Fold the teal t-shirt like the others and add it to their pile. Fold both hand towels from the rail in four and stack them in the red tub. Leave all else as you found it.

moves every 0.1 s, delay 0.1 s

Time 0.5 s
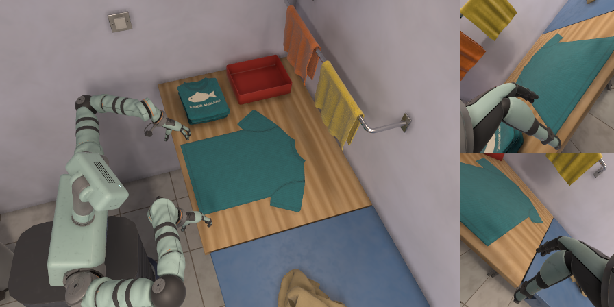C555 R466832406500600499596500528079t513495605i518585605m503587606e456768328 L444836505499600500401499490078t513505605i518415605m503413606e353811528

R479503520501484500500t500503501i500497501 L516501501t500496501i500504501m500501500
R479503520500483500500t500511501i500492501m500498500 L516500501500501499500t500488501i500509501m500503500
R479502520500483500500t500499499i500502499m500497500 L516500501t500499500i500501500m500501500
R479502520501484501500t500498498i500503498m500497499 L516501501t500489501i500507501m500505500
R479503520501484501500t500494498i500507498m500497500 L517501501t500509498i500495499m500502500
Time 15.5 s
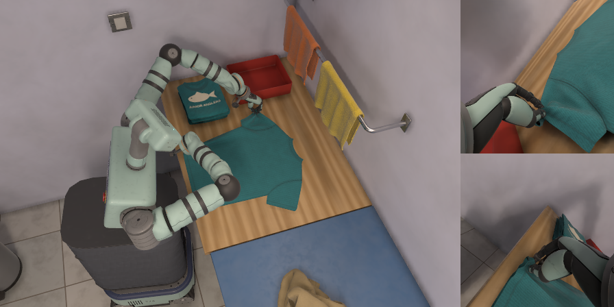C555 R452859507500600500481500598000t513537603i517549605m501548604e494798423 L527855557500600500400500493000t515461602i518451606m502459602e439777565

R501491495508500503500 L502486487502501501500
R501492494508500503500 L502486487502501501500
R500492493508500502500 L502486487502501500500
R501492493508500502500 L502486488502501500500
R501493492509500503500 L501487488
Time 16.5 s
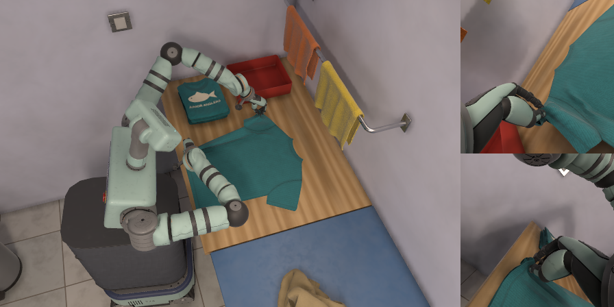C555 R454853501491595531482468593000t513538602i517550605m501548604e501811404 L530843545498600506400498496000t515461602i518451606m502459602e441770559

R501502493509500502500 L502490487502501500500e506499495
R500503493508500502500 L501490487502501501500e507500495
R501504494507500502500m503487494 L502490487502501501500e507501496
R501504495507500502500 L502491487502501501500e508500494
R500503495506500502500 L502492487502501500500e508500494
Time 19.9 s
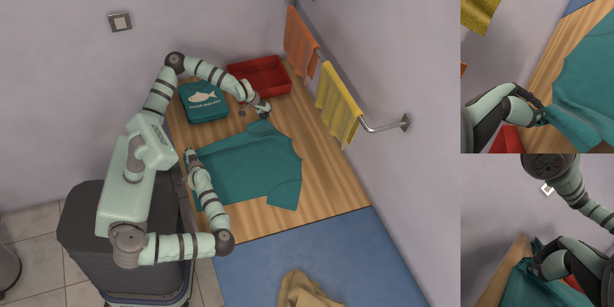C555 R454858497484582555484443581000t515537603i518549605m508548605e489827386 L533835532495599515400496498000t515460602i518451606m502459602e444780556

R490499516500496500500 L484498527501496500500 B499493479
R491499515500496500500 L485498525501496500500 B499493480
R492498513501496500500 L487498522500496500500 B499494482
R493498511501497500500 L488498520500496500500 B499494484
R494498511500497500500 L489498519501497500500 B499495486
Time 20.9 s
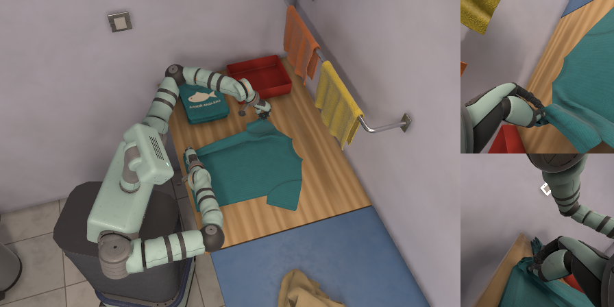C555 R454858498483582555485443581000t515537603i518549605m508548605e481817386 L533835533496599515400496498000t515460602i518451606m502459602e443795555

hold
R498499500 L499498500
hold
hold
hold
hold
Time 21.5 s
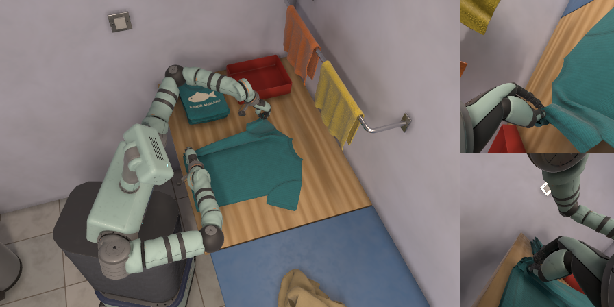C555 R454858498483582555485443581000t515537603i518549605m508548605e480817386 L533835532496599515400496498000t515460602i518451606m502459602e443795555

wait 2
Le503504500
Le505511501
Le504515502
Le504517502
Le507520501
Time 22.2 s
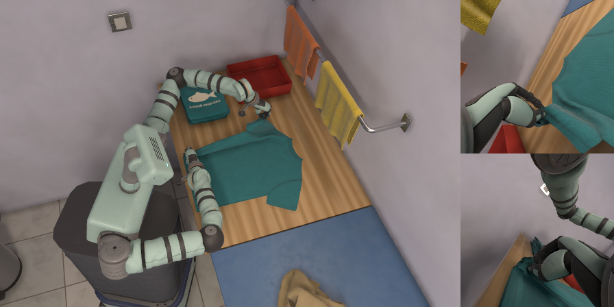C555 R454858498483582555485443581000t515537603i518549605m508548605e480817386 L533835532496599515400496498000t515460602i518451606m502459602e444800555

Le509522500
Re500499500 Le509527499
L499499497e512526497
L502499487503500501500e513504496
L505499478506500502500e515480494
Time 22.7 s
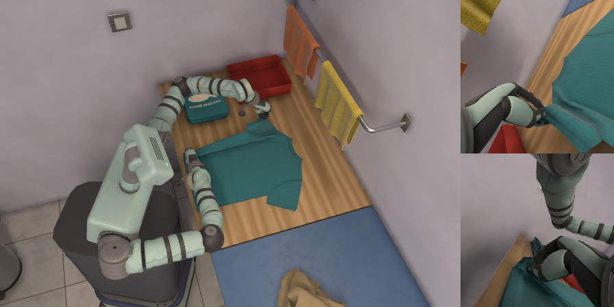C555 R454858498483582555485443581000t515537603i518549605m508548605e480817386 L533835532496599515400496498000t515460602i518451606m502459602e448814555

R499498498 L506498474507499502500
R499498498 L506500475506499501500
R499498498 L505501478506499501500
L504502479506500502500
R499498499 L505502479506500502500m502507497
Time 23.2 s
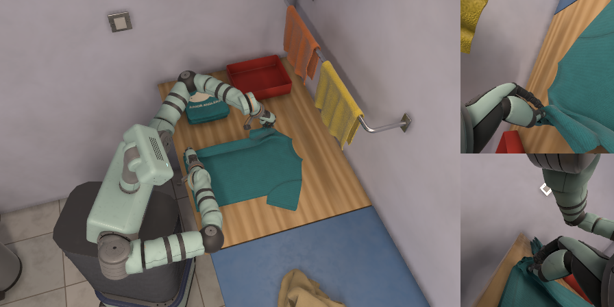C555 R454857497483582555485443581000t515537603i518549605m508548605e480817385 L536836520492596527400493495000t515460602i518451606m502459602e457800551

L505502478506500501500
R499498498 L504502479506500501500
L504503481506499501500t504467477
L503506482506499501500
R499498499 L503509483505499501500
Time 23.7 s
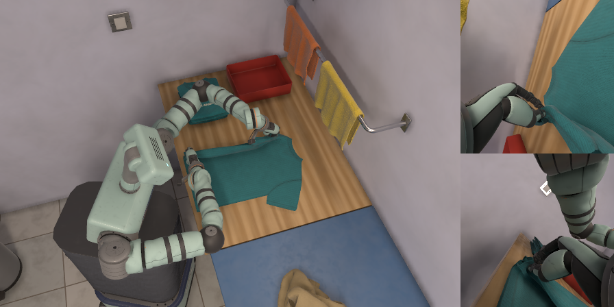C555 R455857497483582555485443581000t515537603i518549605m508548605e480817385 L539838510489592538401491493000t515460602i518451606m502460602e470809545

L503510484505499501500i498530484m502507496
R499498498 L502511484506500501500i497531483
L502511485506500501500t504467476
L502511486505499501500m501508495
R499498499 L501510487505499501500
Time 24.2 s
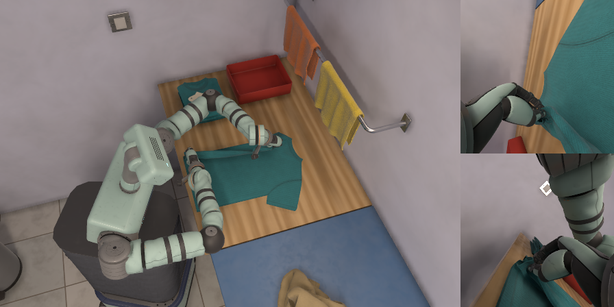C555 R455857497483582555485443581000t515537603i518549605m508548605e481816385 L541845502486587548401489491000t516460602i518450606m504459603e480814537

R499498498 L501509488505499500500
L501508488504500500500
L501508489503500501500
L501507490502500501500
R499498498 L501507490502500500500
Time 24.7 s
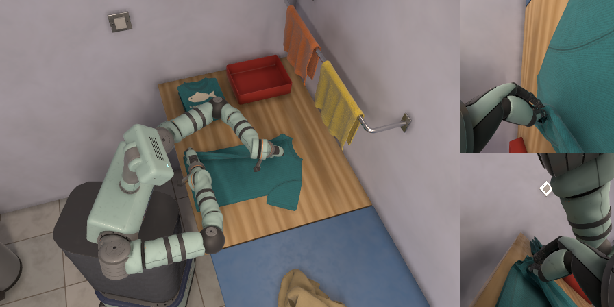C555 R455857496483582555485443581000t515537603i518549605m508548605e481816385 L543851496484582555401488489000t516460602i519451606m504460603e486818531

L501507491502500500500
L501507491502500501500
R499499499 L500506492503500501500
L500505493
R499498499 L499502495501500500500
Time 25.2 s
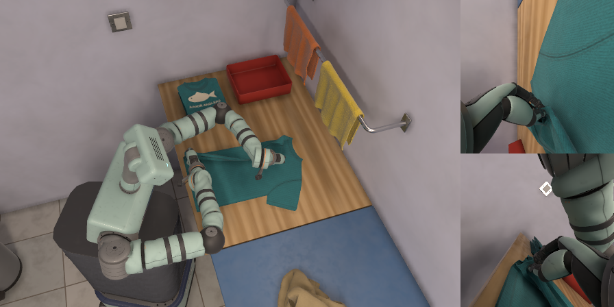C555 R455857496483582555485443581000t515537603i518549605m508548605e481816384 L544856491483579558402487488000t516460602i519451606m504460603e489821526

hold
L499498500
hold
hold
L498497500505500501500
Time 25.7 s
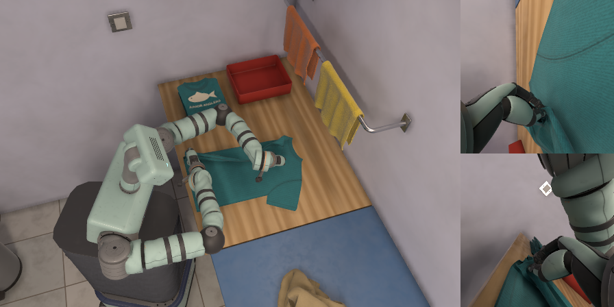C555 R455857496483582555485443581000t515537603i518549605m508548605e481816384 L544857490483579559402487488000t516460602i519451606m504460603e490822525

L498496502509500501500
L498496503510499502500e507489493
L498496503510499502500e508484492
L498495503511499502500e507484492
L497495503510499502500e507485491
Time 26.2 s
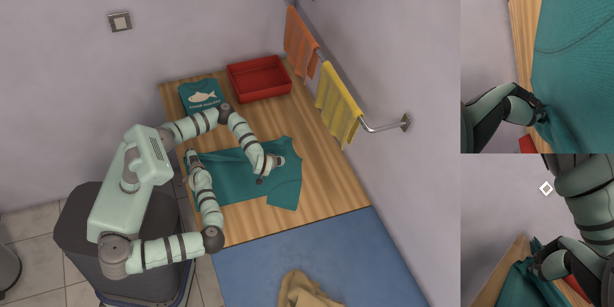C555 R456857496483582555485443581000t515537603i518549605m508548605e481816384 L544856492480569570402486486000t516460602i519451606m504460603e492817522

L497495503510499502500e507486491
L497496503510499502500e507487490
L498496503510499502500e507487489
L498495503510499502500e507487487
L498495503510500502500e506488488
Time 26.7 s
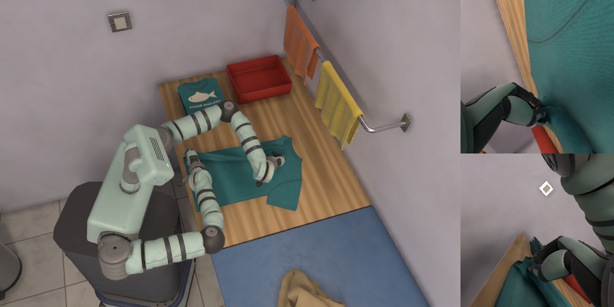C555 R456857496483582555485443581000t515537603i518549605m508548605e481816384 L543855495476553581403486481000t516460602i519450606m504460603e496808518

L497496503510500501500e506489487
L497497503510499501500e506490486
L498496503509499502500
L498496501506499501500
hold
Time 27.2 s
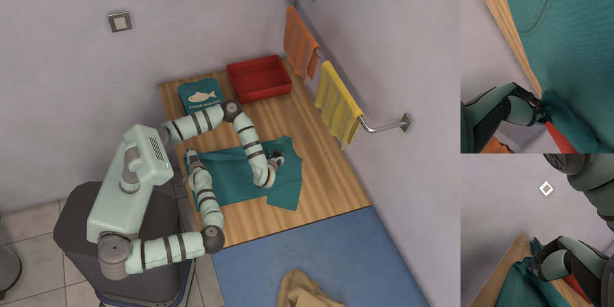C555 R456857496483582555485443581000t515537603i518549605m508548605e481816384 L543853498474536590404487477000t516460602i519450606m504460603e498800511

L498498499500500500500e501500498
hold
hold
hold
hold
hold
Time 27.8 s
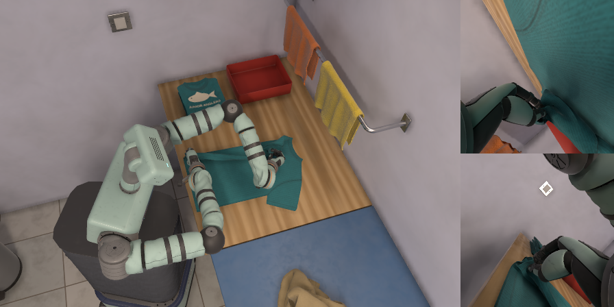C555 R456857496483582555485443581000t515537603i518549605m508548605e481816384 L542853498474534590404487477000t516460602i519450606m504460602e499799510

hold
L498498498
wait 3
L500498495498500500500
L501498490496500499500
R499499498499500499500 L501498489496500498500e503499493
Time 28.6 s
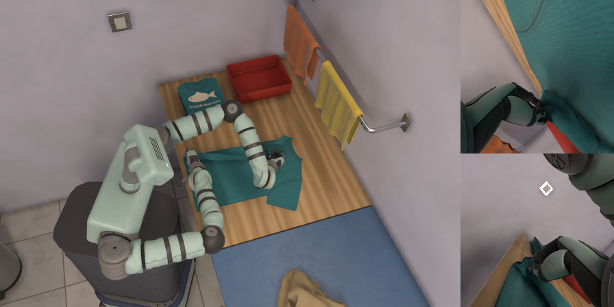C555 R456857496483582555485443581000t515537603i518549605m508548605e481816384 L543853497474535590404487477000t516460602i519450606m504460603e499799510

L501498489496500498500e503497492
R498499499499500500500 L500499490496500499500e502498494
R498499499 L500499490496500499500e502500495
L501499491496500498500e502500495
R499498499499500499500 L501499491496500498500e502500495
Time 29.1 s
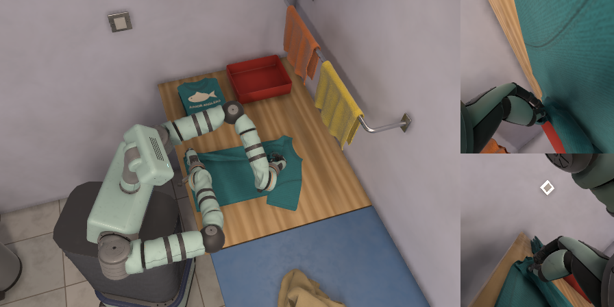C555 R455857496484583554485444582000t515537603i518549605m508548605e481814385 L544853491474543587403487478000t516460602i519450606m504460603e500797506

L500499491496500499500e501501497
R498499499 L500500492496500499500
R498499499499500500500 L501500492496500499500
R499499498 L501500492496500499500
L500500493496500498500
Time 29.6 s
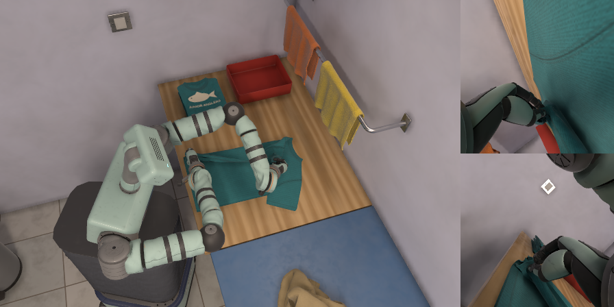C555 R456857495484584552484446582000t515537603i518549605m508548605e481813385 L545855487475550583403488479000t516460602i519450606m504460602e500797505

R498499499499501499500 L500500493496500498500
R498499499 L500500493496500499500
L500501494497500499500
L499500496498500499500
hold
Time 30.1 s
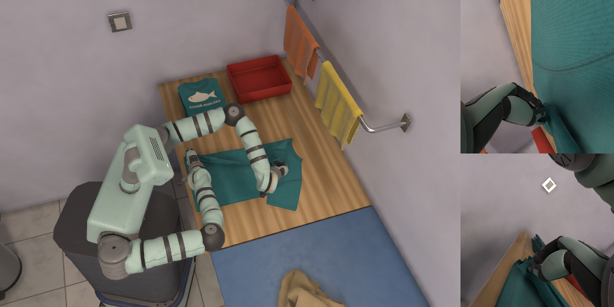C555 R456857495485585551485447583000t515537603i518549605m508548605e481813385 L546856483477557579403488479000t516460602i519450606m504460602e501798504

L499498499
hold
hold
R499499498499500500500t503529481i498475487m496488493
Rt500514493i499486494m496494497
R499498498t498495501i500498499m497501500
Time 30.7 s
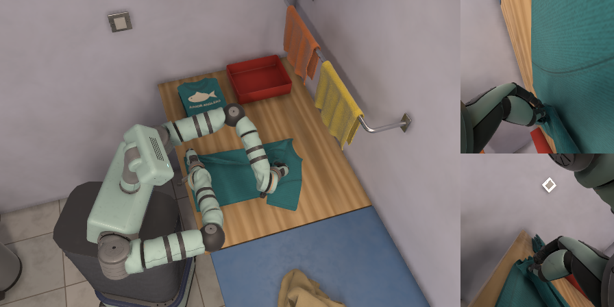C555 R456857495485585551485447584000t515537603i518549605m507548605e481812385 L546856483477557578403488480000t516460602i519450606m504460602e501798504

R499498497499500499500t499493502i500499500m499500501
R499499497t498487502i500504500m500506500
R499499497t499491501i500502500m500502500
R499498497499500500500t500491500i500506500m500506500
R499498497t500499500i500501500m500501500
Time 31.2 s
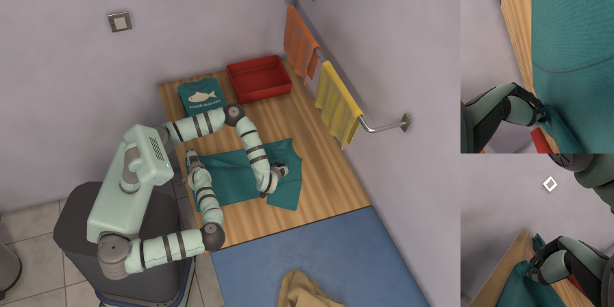C555 R456857494486586550484448584012t512527605i518551605m503552605e481811385 L546856483477557578403489480000t516460602i519450606m504460602e501798504

Rt500495500i500506500m500506500
R498499498499500500500i500505500
R499499498
hold
hold
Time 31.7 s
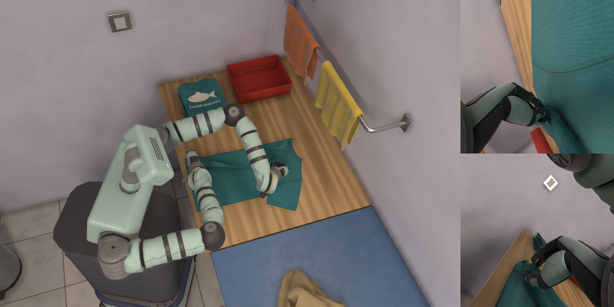C555 R456857493486587548485450585024t512521604i518557605m504557605e481809385 L546856483477557578403489480000t516460602i519450606m504460602e501798504

R498498499
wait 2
R500497495
R501495491
R501494489501500500500
R500493489
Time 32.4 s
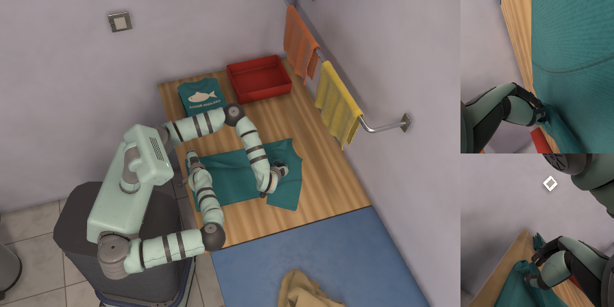C555 R457856491486587548485450585025t512521604i518558605m504558605e482808383 L546856483477557578403489480000t516460602i519450606m504460602e501798504

R500492489501500500500
R500491489
R501490489
R500489489
R500487488
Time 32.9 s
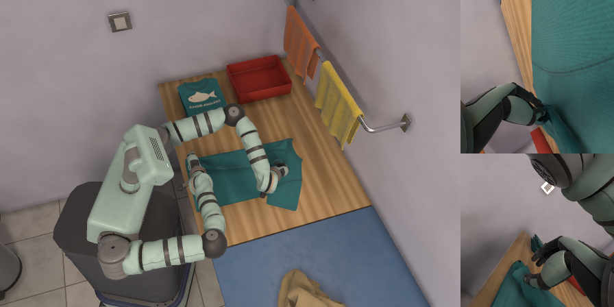C555 R458852485486586549485449585025t512521604i518558605m504558605e483805376 L546856483477557578403489480000t516459602i519450606m504461602e501798504

R500486488
R499485488
R499485489
R499490493
hold
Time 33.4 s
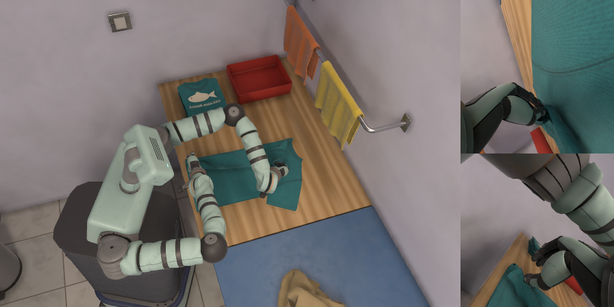C555 R459845479486586549485449585025t512521604i518558605m504558605e483798370 L546856483477557579403489480000t517458602i519450606m504461602e501798505

hold
R499499499
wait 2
Li497532482
hold
L498493503499500500500
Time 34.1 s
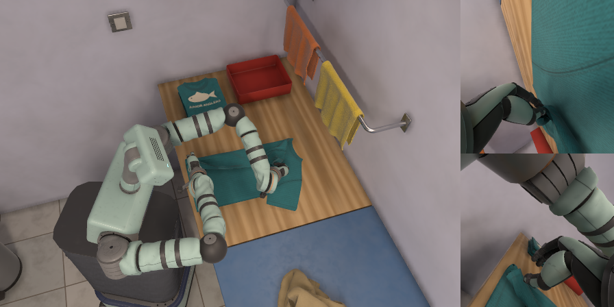C555 R459844479486586549485449585025t512521604i518558605m504558605e483797370 L546856483477557578403489480000t517458602i518450606m504465600e501798505

L496486507497501499500
L495482511495501499500
L495482512495500499500
L496482512495500499500t502469477
L496482513495501500500
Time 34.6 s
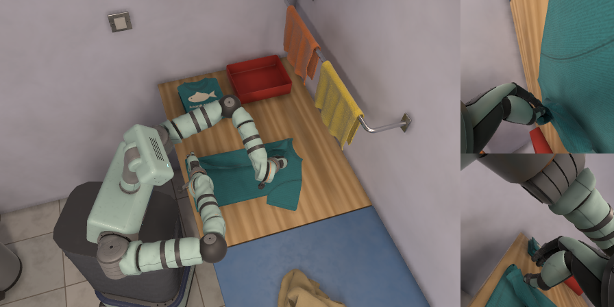C555 R459844479486586549485449585025t512521604i518558605m504558605e483797370 L545849488479563574402488482000t517457601i518449607m504465599e497794512

L495482514496501500500
L495482514496500499500
L495483514494500499500
L495483516493501499500
L494482517493501498500
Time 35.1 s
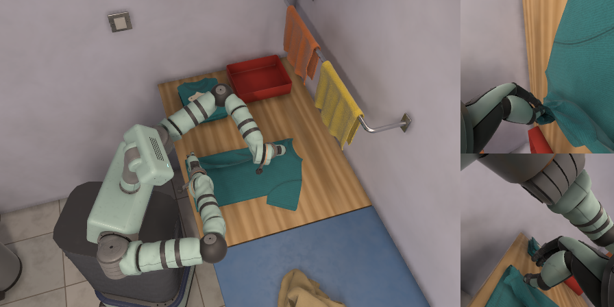C555 R459844479486586549485449585025t512521604i518558605m504558605e483797370 L543841496480571567402488484000t517456601i518449607m504465599e490791523

L494480517492500498500m500502499
L494479518491500498500
L494480519490501498500
L494481520490501497500
L493483521491501497500
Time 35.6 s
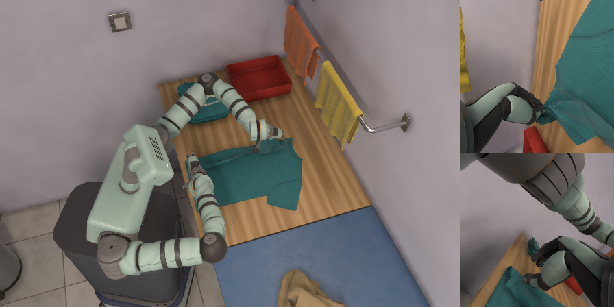C555 R459844479486586549485449585025t512521604i518558605m504558605e483797370 L540831506485583554401489488000t518456601i518449607m504465600e477788536

L493486521491500498500
L493490521490500498500
L493494521490500498500
L493498522491500498500
L493500523491500497500
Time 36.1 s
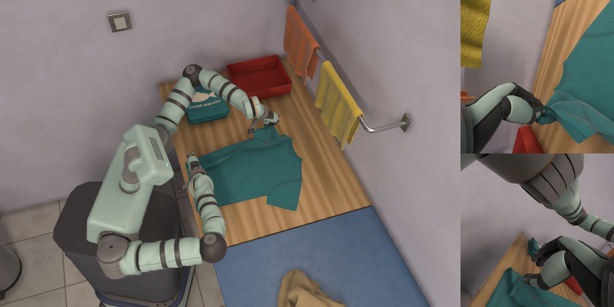C555 R459844479486586549485449585025t512521604i518558605m504558605e483797370 L537827518489592538401492491000t518456601i518449607m504465600e462786545

L493502523490500497500
L493503523490500497500
L493505523491500497500
L492506522491500497500
L492506522490500497500
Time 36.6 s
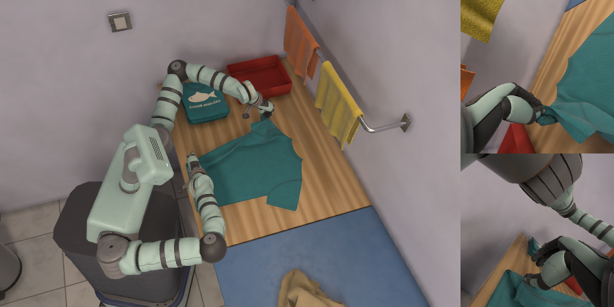C555 R459844479486586549485449585025t512521604i518558605m504558605e483797370 L534830531494598520400495492000t518456601i518449607m504465600e447785550

L493506521491500497500
L494507520492500497500
L494508518493500498500
L494509517495500498500
L494511517496500498500
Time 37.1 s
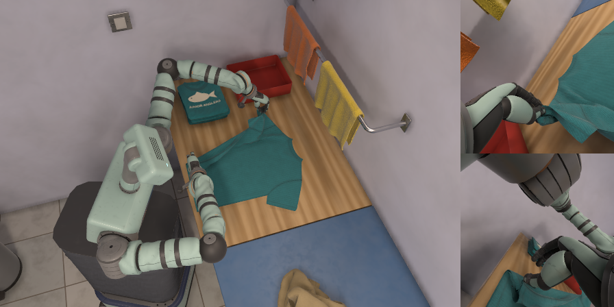C555 R459844479486586549485449585025t512521604i518558605m504558605e483797370 L532835542499600505400499492000t518456601i518449607m504465599e437784552

L494512516495500499500
L494513515495500499500
L494514515496500498500
L494515514496500498500
L495516514495499498500e501507502
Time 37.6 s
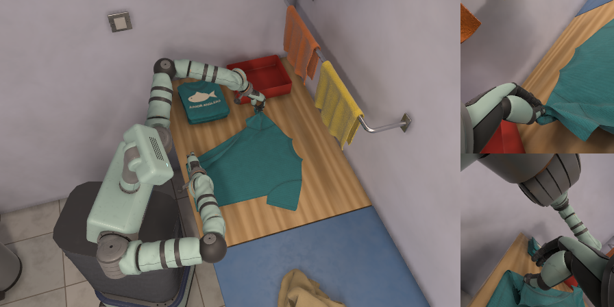C555 R459844479486586549485449585025t512521604i518558605m504558605e483797369 L529844551502600496400501493000t518456601i518449607m504465599e433784552

L496511510
L498503503499500500500
R498498499 L498499499
hold
hold
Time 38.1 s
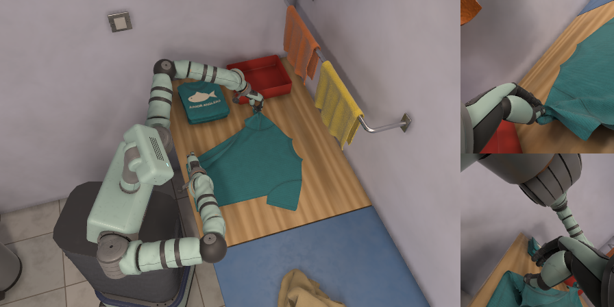C555 R459844479486586549485449585025t512521604i518558605m504558605e483797369 L528848554503600492400502492000t518456601i518449607m504465599e433786553

hold
L500498498
L502498495500501500500 B500501502
L504498492 B500501505
L506498490500502500500 B500502508
L508498486500503500500 B500503511
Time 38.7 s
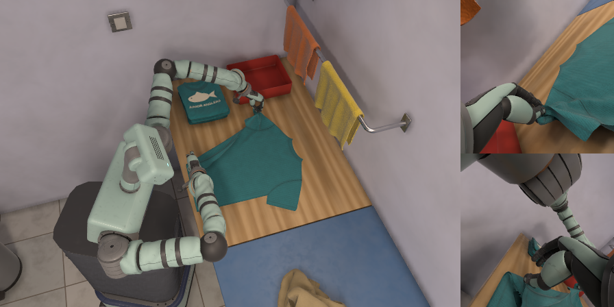C555 R458844480485586549484449584025t512521604i518558605m504558605e483797370 L529848554502600492400502492000t518456601i518449607m504465599e433786553

L510498482500503499500 B500504513
L512498480500503499500 B499504516
L514498477500503500500 B499504518
L514497475500504500500 B500505519
L516497473500504500500 B500506520
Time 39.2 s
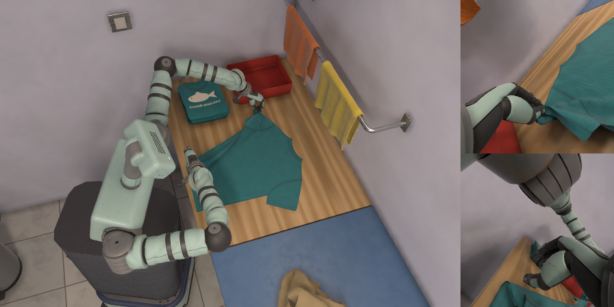C555 R455844486482586548479449583025t512521604i518558605m504558605e486797378 L528848554502600492400502492000t518456601i518449607m504465599e433786557

L518499472500504500500 B499506521
L517499472500505499500 B499506522
L516497471500505499500 B500506523
L517497471500504500500 B500506522
L518498472500504500500 B499506521
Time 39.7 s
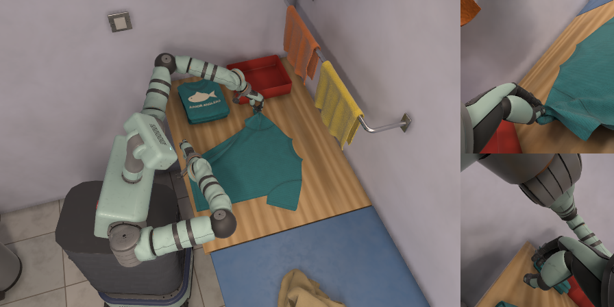C555 R450844495478586546472449581025t512521604i518558605m504558605e491797389 L529848554502600492400502492000t518456601i518449607m504465599e433788564

L516498473500504500500 B499505521
L514497475499504499500 B499505520
L513498477499504499500 B500505517
L511498481500503500500 B500504515
L510498483501503500500 B500503513
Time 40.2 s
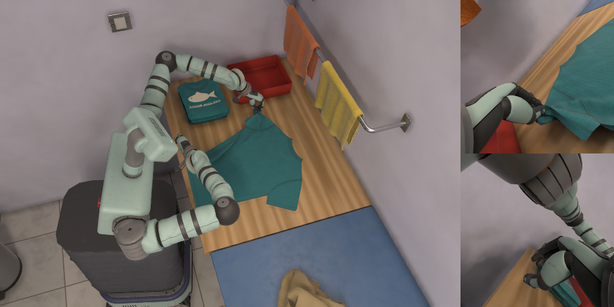C555 R445844502475586545466449579025t512521604i518558605m504558605e494797400 L529848554502600491400502493000t518456601i518449607m504465599e433789568

L508498485 B500503511
L505497489500501499500 B500502508
L503498494e507499498 B499501505
L501498496500501500500e506498498
hold
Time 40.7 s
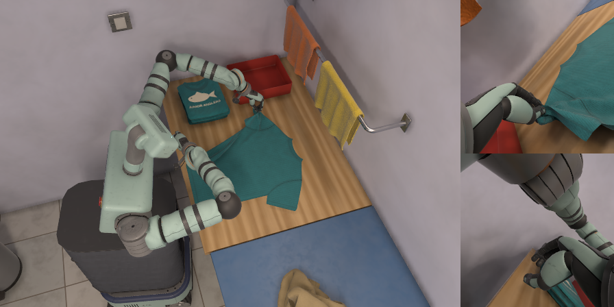C555 R443844505473586544463449578025t512521604i518558605m504558605e495797406 L528848554503600492400502492000t518456601i518449607m504465599e433790570

L499498499
hold
hold
hold
hold
R510499493495504498500
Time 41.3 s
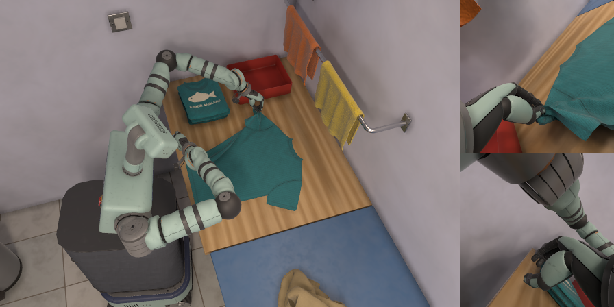C555 R443844505474586544463449578025t512521604i518558605m504558605e495797406 L528848554503600492400502493000t518456601i518449607m504465599e433789570

R522500489490508496500m500501500
R524501488488510495500
R521502488488510495500
R519502489488510495500
R517502490488510495500i500501500
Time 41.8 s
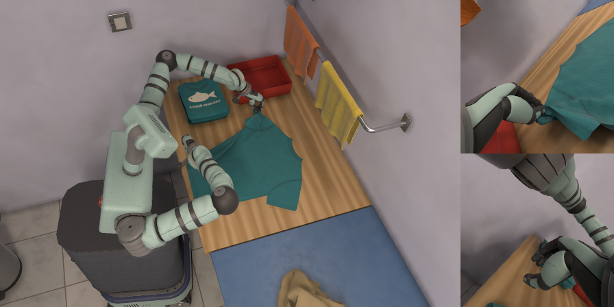C555 R454846500484594532472465589026t512520604i518558605m503559605e492782403 L528848554503600492400502493000t518456601i518449607m504465599e433789570

R513502491487510494500
R510503492488509495500
R507504493491505496500e482478512
R506505493494502497500
R506506493496500498500
